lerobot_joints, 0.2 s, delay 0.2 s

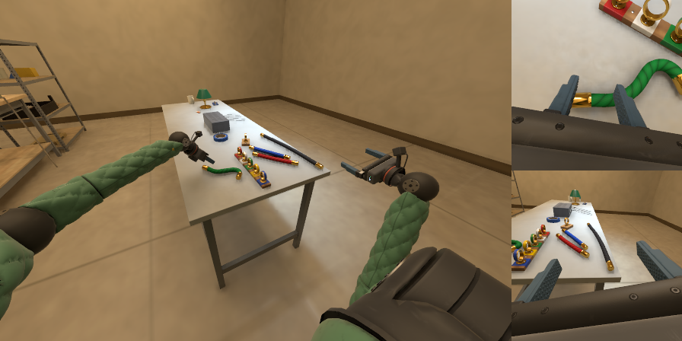R joints 2 15 68 139 62 -78 141, 437 -680 214, 98 -16 -7, -13 -94 30, 110. L joints 79 10 -80 69 -97 52 -17, 962 -235 73, 27 -60 -75, -94 -32 -8, 52. Torso joints 545. Camera 137 -49 543, 72 -42 -56, -50 -86 0
{"right_j1.pos": 2.5, "right_j2.pos": 15.1, "right_j3.pos": 67.5, "right_j4.pos": 138.7, "right_j5.pos": 61.6, "right_j6.pos": -77.5, "right_j7.pos": 140.9, "right_grip.pos": 100, "left_j1.pos": 79.0, "left_j2.pos": 9.5, "left_j3.pos": -80.3, "left_j4.pos": 68.6, "left_j5.pos": -96.5, "left_j6.pos": 52.0, "left_j7.pos": -17.1, "left_grip.pos": 47, "t1.pos": 545.2}

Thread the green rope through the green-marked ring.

{"right_j1.pos": 2.5, "right_j2.pos": 15.1, "right_j3.pos": 67.5, "right_j4.pos": 138.7, "right_j5.pos": 61.6, "right_j6.pos": -77.5, "right_j7.pos": 140.9, "right_grip.pos": 100, "left_j1.pos": 80.9, "left_j2.pos": 9.7, "left_j3.pos": -84.3, "left_j4.pos": 73.7, "left_j5.pos": -112.4, "left_j6.pos": 50.3, "left_j7.pos": 13.2, "left_grip.pos": 47, "t1.pos": 545.2}
